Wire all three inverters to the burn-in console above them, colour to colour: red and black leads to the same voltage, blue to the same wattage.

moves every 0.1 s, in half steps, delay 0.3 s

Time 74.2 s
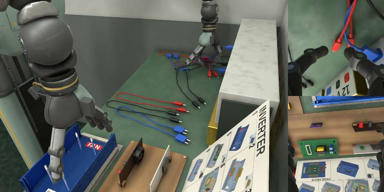C535 R458587333499600500541500591126t500425645i523574647m500574647r477574647e394492306 L564625491502598482600497497024t500522645i523400631m500481646r477398629e498524530

L495504480517524492500
L496510484515520492500
L495518491
L496526499
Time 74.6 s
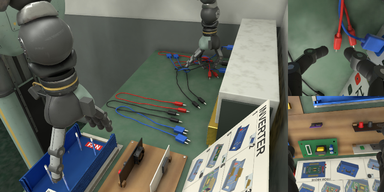C535 R458587333499600500541500591126t500425645i523574647m500574647r477574647e394492306 L563626487507600495597492477024t500522645i523400631m500481646r477398629e500522525

L493528507500500500500
L492524511
L488514516e500500502
L490502516e499494504
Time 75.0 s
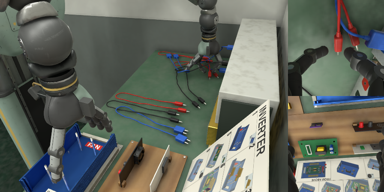C535 R458587333499600500541500591126t500425645i523574647m500574647r477574647e394492306 L563632486508600499596492472024t500522645i523400631m500481646r477398629e501524523

L493496511e498496502
Le502504498
hold
hold
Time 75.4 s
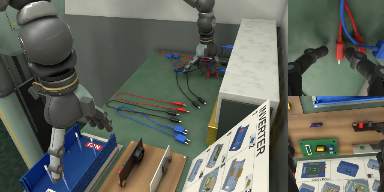C535 R457587333499600500541500591126t500425645i523574647m500574647r477574647e394491306 L561634489508600499596491472024t500522645i523400631m500481646r477398629e500524525

L498498502491502505500
L497500507482502513500
L497502510476502516500
L497502508476504516500
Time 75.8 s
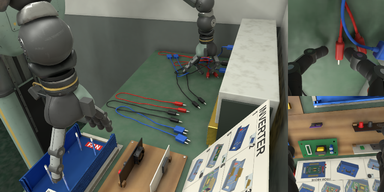C535 R458587333499600500541500591126t500425645i523574647m500574647r477574647e394492306 L561634489507600496596492471024t500522645i523400631m500481646r477398629e500524525

L497502508476504516500
L497502507476504514500
L497504505481502511500
L497506505487502508500
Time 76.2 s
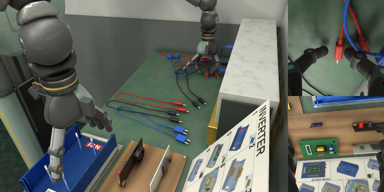C535 R458587333499600500541500591126t500425645i523574647m500574647r477574647e394492306 L561634491495598479595499470024t500522645i523400631m500481646r477398629e500528525

L496502503493502505500t500499500
hold
hold
hold
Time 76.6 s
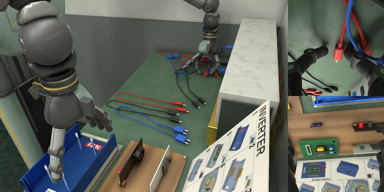C535 R457587333499600500541500591126t500425645i523574647m500574647r477574647e394492306 L561635491488594468595501468024t500521645i523400631m500481646r477398629e501531522

L496500503t500496500i500498498m500503500
L497498505t500495500m500504500
Lt500495500m500504500
Lt500495500m500504500
Lt500494500m500504500
Lt500494500m500504501
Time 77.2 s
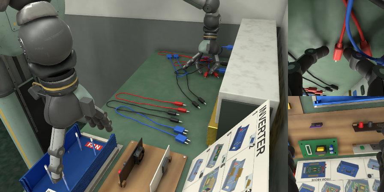C535 R458587333499600500541500591126t500425645i523574647m500574647r477574647e394492306 L561635491488594468595502468018t500519645i523400632m500483646r477398629e501531522

Lt500499499m500501500
L498498500500498500500t500486494i500499499m500520491r500502502
L498490500500492500500t500473485i500501501m500538476r500506505
L498476500500486500500t500471484i500505504m500540473
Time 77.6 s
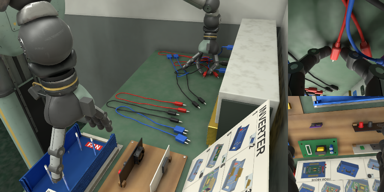C535 R458587333499600500541500591126t500425645i523574647m500574647r477574647e394492306 L561635492488594468595502468012t500515646i523400632m500486647r477398629e501531522

L496462501500480500500t500477489i500508506m500532482r500506505
L496456499500472500500t500484493i500508506m500525488r500506505
L493464491500466500500i500507505r500507505
L492476487498464500500i500505503r500507505
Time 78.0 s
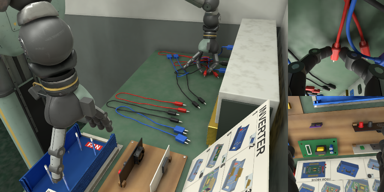C535 R458587333499600500541500591126t500425645i523574647m500574647r477574647e394492306 L561632492490594468597502475008t500512644i523404635m500488646r477403634e499528527

L492486485498464500500i500502501
L492492483498464502500i500502501r500504503
L491496479500464502500i500503502
L491496479500464502500i500504502r500501500
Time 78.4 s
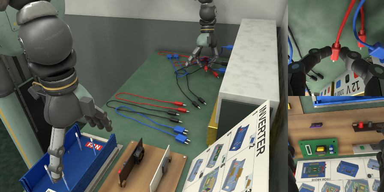C535 R457587333499600500541500591126t500425645i523574647m500574647r477574647e394492306 L560626490498594466600502501008t500513645i523412641m500487646r477410639e494527537

L491496477498464502500
L491496479498464500500
L489496477500464500500i500503501r500496498
L489498477500464502500
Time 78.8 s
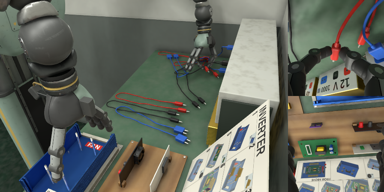C535 R458587333499600500541500591126t500425645i523574647m500574647r477574647e394492306 L559625485506594466596504528008t500513645i523416642m500487646r477414642e491528541

L490498475498462502500i500504502
L488498475498464500500
L488498475498464500500
L490498475498464500500i500502501r500501500e505500493
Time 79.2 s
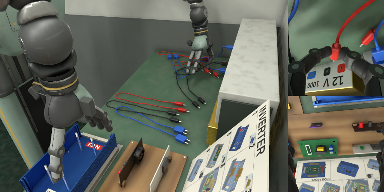C535 R458587333499600500541500591126t500425645i523574647m500574647r477574647e394492306 L557625481514594469585505553008t500513645i523419644m500487646r477413641e489529543

L490498475498464500500
L492498475500464500500r500502501
L495504477500468502500r500505502
L501508476498472502500
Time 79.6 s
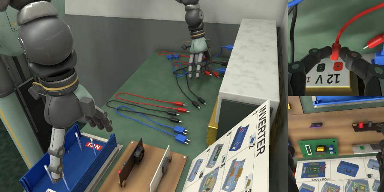C535 R458587333499600500541501591126t500425645i523574647m500574647r477574647e394492306 L556625475522594473567506574008t500513645i523421645m500487646r477413641e489530543

L513516480500484500500r500505502
L522522483r500505503
L515514490
L504504497500500500500
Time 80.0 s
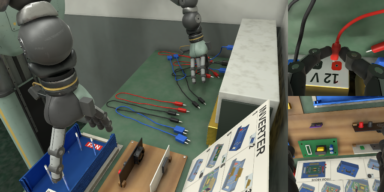C535 R458587333499600500541500591126t500425645i523574647m500574647r477574647e394492306 L556627470527594478549507587008t500513645i523422645m500487646r477418643e492532539

hold
hold
L510498497500488500500r500500499
L523500491500480500500
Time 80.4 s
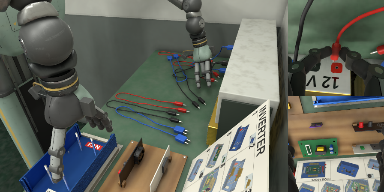C535 R458587333499600500541500591126t500425645i523574647m500574647r477574647e394492306 L559630469527594478548506587008t500513645i523422645m500487646r477421645e493533537

L523500489500484500500
L517498492
L512496496
L505494495t500480490m500530483r500501501
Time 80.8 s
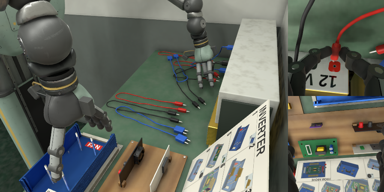C535 R458587333499600500541500591126t500425645i523574647m500574647r477574647e394492306 L562630468529594481540506591008t500513645i523422645m500487646r477422645e495534533

L505496495t500477488m500534480
Lt500474485m500538475
L502498500t500471483m500542471
Lt500468480m500545466
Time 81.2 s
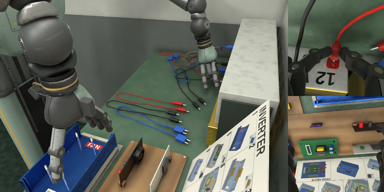C535 R457587333499600500541500591126t500425645i523574647m500574647r477574647e394492306 L565630466529594481539506592008t500513645i523422645m500487646r477422645e496534531

Lt500467479m500547463
hold
L500498498
L507500495
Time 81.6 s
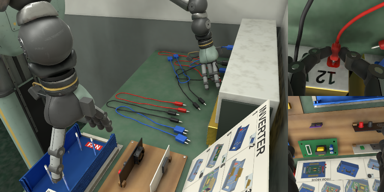C535 R458587333499600500541500591126t500425645i523574647m500574647r477574647e394492306 L565630466529594481539506592007t500512644i523422645m500487646r477422645e496534531

L515500492
L522498487
L524498482
L522496485
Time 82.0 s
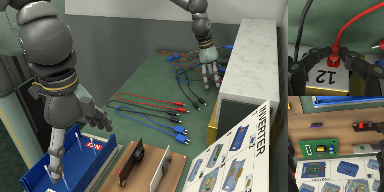C535 R457587333499600500541500591126t500425645i523574647m500574647r477574647e394492306 L566630466529594481539506592007t500512644i523422645m500487646r477422645e497535529

hold
hold
L520498485
L520500483
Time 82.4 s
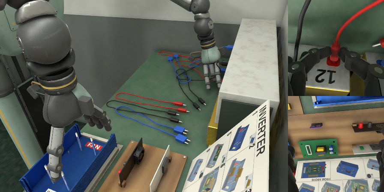C535 R457586333499600500541500591126t500425645i523574647m500574647r477574647e394492306 L567630466528594481540506591007t500511644i523422645m500487646r477422645e498535527

hold
hold
L523502481
L525502478
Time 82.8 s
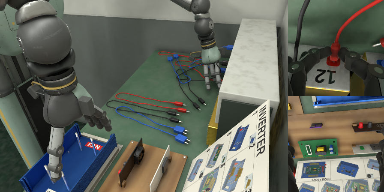C535 R457586333499600500541500591126t500425645i523574647m500574647r477574647e394492306 L567630465528594481541506591007t500511644i523422645m500487646r477422645e498535527

L523500477
L523498475
L523494475
L525492476
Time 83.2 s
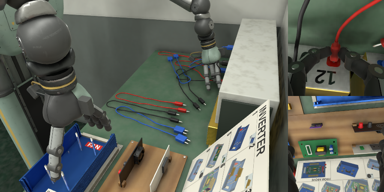C535 R457586333499600500541500591126t500425645i523574647m500574647r477574647e394492306 L567631465528594481541506591007t500511644i523422645m500487646r477422645e498535527

L525492480
L526492482
L526496482
L526498482
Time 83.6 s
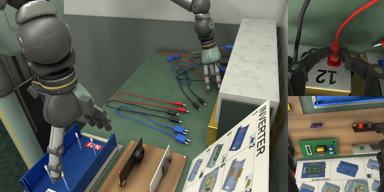C535 R457586334499600500541501591126t500425645i523574647m500574647r477574647e394492306 L567630465527594481542506591007t500511644i523422645m500487646r477422645e498535526

L525500480
L523500479
hold
hold
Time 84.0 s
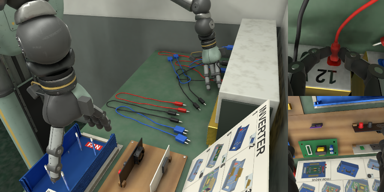C535 R457586333499600500541500591126t500425645i523574647m500574647r477574647e394492306 L568630465527594481542506590007t500511643i523422645m500487646r477422645e498535526

L527500476
L529502476
L527502474
L526498472
L526496472
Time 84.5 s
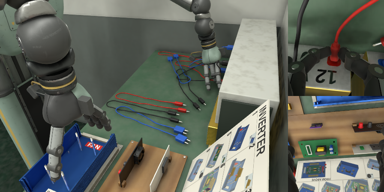C535 R457586333499600500541500591126t500425645i523574647m500574647r477574647e394492306 L568630465527594481542506590007t500511643i523422645m500487646r477422645e498535526

L527492474
L529492476
L529492480
L529496480
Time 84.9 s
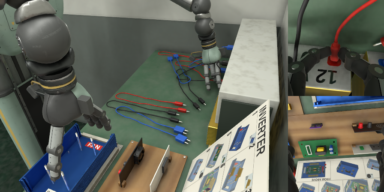C535 R457586334499600500541501591126t500425645i523574647m500574647r477574647e394492306 L568630465527594481543506590007t500511643i523422645m500487646r477423645e498535526

L529498480
L527500478
L527498476
L527498474
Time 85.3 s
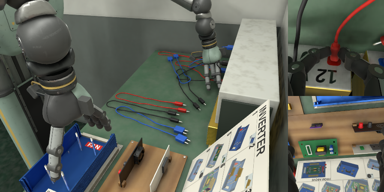C535 R457586333499600500541500591126t500425645i523574647m500574647r477574647e394492306 L568630465527594481544506590007t500511643i523422645m500487646r477422645e499535526

hold
hold
L520498481t500469481m500547465e504498487
L512498488t500477487i500494497m500538476r500495498e501496496
L505498493t500494497i500483490m500516493r500483490e498498502
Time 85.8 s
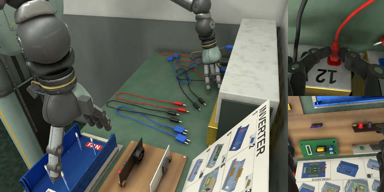C535 R457586334499600500541501591126t500425645i523574647m500574647r477574647e394492306 L568630465527594481544506590007t500511643i523422645m500487646r477422645e498535526

L498498498t500506501i500482489m500498500r500484491e497500507
L486500502498496500500t500508501m500496500r500484491e494500513
L475500508500506500500t500508501i500489491m500495500r500487491e491498520
L467502513500510500500t500506501m500496500r500485487e489500522
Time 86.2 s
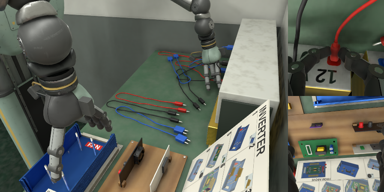C535 R458587333499600500541500591126t500425645i523574647m500574647r477574647e394492306 L568630465528594481542506590009t500513644i523412640m500487646r477416642e498534528

L467498513500510500500t500502500m500498500r500490491e491496520
L479498507r500497497
Lt500499500m500501500
hold
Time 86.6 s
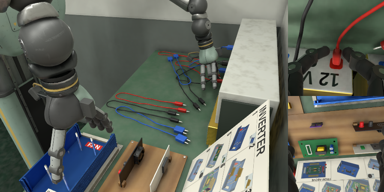C535 R458587333499600500541500591126t500425645i523574647m500574647r477574647e394492306 L563631467528594479546506588021t500520645i523399630m500482646r477398630e495533533

hold
hold
L498502502t500498500m500502500r500498498
L498504502498502500500t500496500m500504500
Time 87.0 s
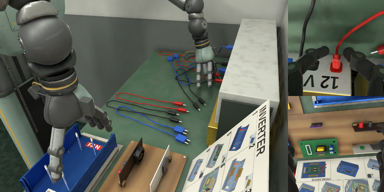C535 R458587333499600500541500591126t500425645i523574647m500574647r477574647e394492306 L562631467527594479548506588020t500520645i523398629m500483646r477399631e495533534

L500502500t500496500m500504500
Lt500496500m500504500
Lt500496500m500504500
L500498498t500500501m500501500
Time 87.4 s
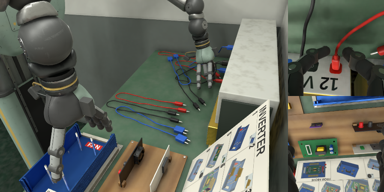C535 R457587333499600500541500591126t500425645i523574647m500574647r477574647e394492306 L562632468527594478548507587015t500517645i523398629m500485646r477400631e495534534

L504496497t500492497i500502502m500513495r500499499
L509494495t500499500i500499500m500501500r500497497
L513494490t500496499i500499500m500504499r500497498
L516494488t500490496i500504504m500513494r500500499
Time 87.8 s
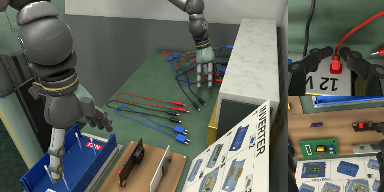C535 R458587333499600500541500591126t500425645i523574647m500574647r477574647e394492306 L562632467527594477548507587009t500515645i523398629m500489646r477400632e495534533

L514494486500500498500t500483492i500506505m500524487r500504503
L518492483t500483492i500508507m500524487r500506505
L516492482t500485493i500507505m500522488r500506505
L514490482t500486494i500506505m500521489r500506505
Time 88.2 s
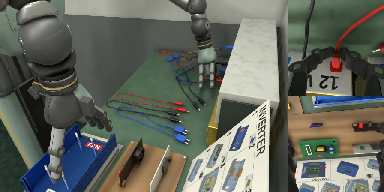C535 R457586333499600500541500591126t500425645i523574647m500574647r477574647e394492306 L564631467526594478548507587002t500511644i523399631m500492645r477400632e496534531

Li500507505r500507505
Lt500487494i500507504m500520490r500507504
Li500504503r500504503
Li500504502m500519490r500504502
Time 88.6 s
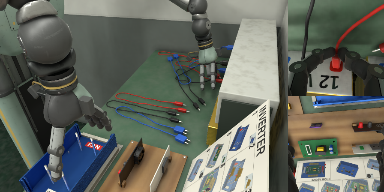C535 R457586333499600500541501591126t500425645i523574647m500574647r477574647e394492306 L564631466526594479548506588001t500511644i523407637m500492645r477407637e497534530

L514490484i500504502r500504502
L509492491i500501501r500502501
L502494498i500503501r500503502
L496496501i500502501r500504502
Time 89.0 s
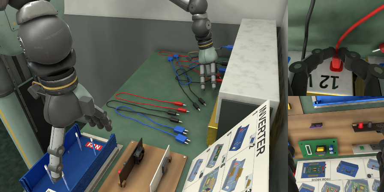C535 R457586333499600500541501591126t500425645i523574647m500574647r477574647e394492306 L564631466526594479548506588002t500511644i523415642m500492645r477415642e497534530

L493496505i500498498r500503501
L492496503
Lr500502501
Lr500504501
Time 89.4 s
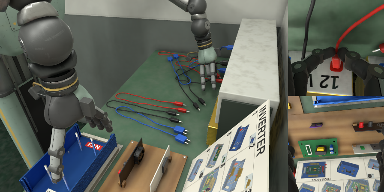C535 R458587333499600500541500591126t500425645i523574647m500574647r477574647e394492306 L564631466527594478548507587002t500511644i523420645m500492645r477419644e496534532

hold
L496496501
hold
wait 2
Lt500488495i500495497m500519491
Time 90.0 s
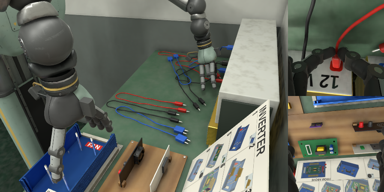C535 R458587333499600500541500591126t500425645i523574647m500574647r477574647e394492306 L564631466527594478548507587001t500511644i523417644m500492645r477423645e496534533

L494498503t500492496m500513493r500495498
L491498505t500503499i500491494m500499498r500488494
Lt500512501i500487491m500487501r500483491
L493498505t500513501m500485502r500481488
Lt500512501m500486502r500485489
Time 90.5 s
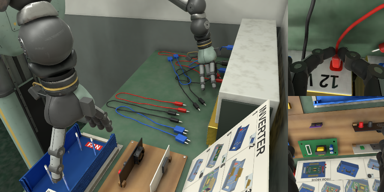C535 R458587333499600500541500591126t500425645i523574647m500574647r477574647e393492306 L564631466527594477548507587003t500512644i523414642m500492645r477418643e495534533

Lt500506501m500493501
Li500496497
L498496500i500496497r500497497
L492482503i500496496
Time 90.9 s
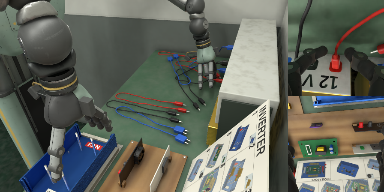C535 R457587333499600500541500591126t500425645i523574647m500574647r477574647e394492306 L563631467527594478548507587029t500524645i523403635m500477646r477399631e495534533

L487464508i500496496
L492458527502502500500
L501464550504506497500
L512480567506510497500
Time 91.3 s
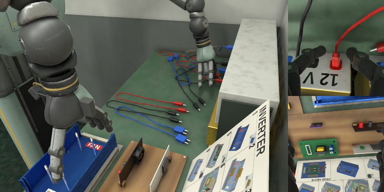C535 R458587333499600500541500591126t500425645i523574647m500574647r477574647e394492306 L562628468527594478548507587031t500525645i523402633m500477647r477400631e494532535

L519494574506510497500
L520500572506510497500
L520500568506510497500
L516500558506508497500
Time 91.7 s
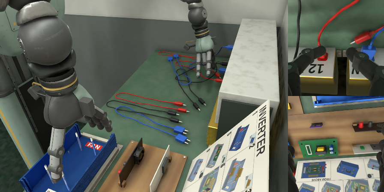C535 R457587333499600500541500591126t500425645i523574647m500574647r477574647e394492306 L564623481528594479553503584031t500525645i523402633m500477647r477400631e491530542

L512498543504506497500
L505498523
L499498510
hold
